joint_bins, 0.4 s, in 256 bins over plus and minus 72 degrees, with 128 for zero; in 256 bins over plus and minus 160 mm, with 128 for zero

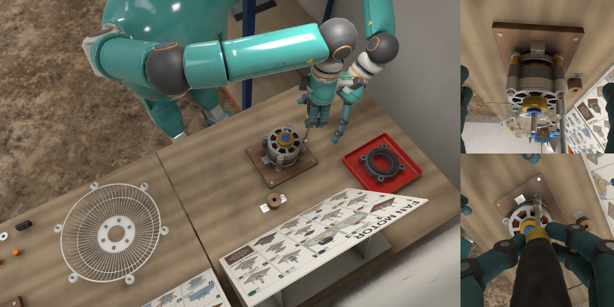R joints 144 34 -94 64 122 -93 100, 544 22 255, 0 1 -100, 74 -67 0, 15, tips 0 -17 145, 12 15 146, -12 16 146. L joints 119 70 -90 92 -45 65 23, 527 108 133, -13 -56 -82, 97 -24 1, 126, tips 0 75 146, 12 -74 147, -12 -74 147. Torso joints 387. Base. Camera 762 -419 930, -36 30 -88, 68 73 -3

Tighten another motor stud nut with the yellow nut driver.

122 127 140 126 118 121 39 1 128 128 128 128 128 128 128 128 128 128 128 128 128 128 128 128 255 128 128 128 128 128 128 128 128 128 128 128 128 128
